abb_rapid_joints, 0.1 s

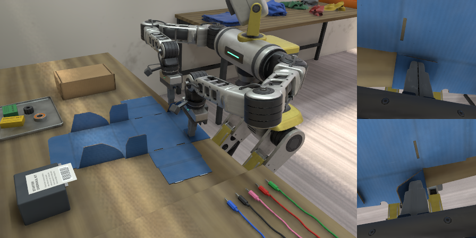R joints 90 42 -89 130 91 -86 89, 313 -101 51, 0 9 -100, -1 -100 -9, 0. L joints 95 40 -101 129 88 -73 89, 313 84 20, 0 -14 -99, -1 -99 14, 0. Torso joints 279. Base. Camera 731 882 607, -36 -78 -51, -91 41 1
T_ROB_R: MoveAbsJ [90.3,42.1,-89.0,130.3,91.1,-85.7,88.5], vmax, fine, tool0;
T_ROB_R: g_MoveTo 0.0;
T_ROB_L: MoveAbsJ [95.4,39.6,-101.5,129.3,88.4,-73.3,88.8], vmax, fine, tool0;
T_ROB_L: g_MoveTo 0.0;
Set_torso [279.2];
Set_base [0.0,0.0,0.0];

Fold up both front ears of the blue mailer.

T_ROB_R: MoveAbsJ [87.2,41.0,-90.8,129.9,86.7,-81.6,89.2], vmax, fine, tool0;
T_ROB_R: g_MoveTo 0.2;
T_ROB_L: MoveAbsJ [97.6,42.4,-100.2,130.3,91.5,-75.2,86.8], vmax, fine, tool0;
T_ROB_L: g_MoveTo 4.5;
Set_torso [278.4];
Set_base [0.0,-0.1,0.0];
